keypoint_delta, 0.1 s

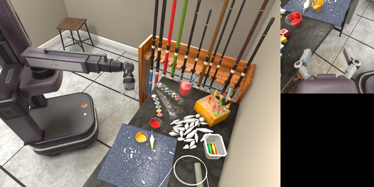R -60 784 668, 8 51 -86, -100 -1 -10, 70. Camera 841, 0 74 68, 100 1 0

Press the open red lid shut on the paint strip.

done
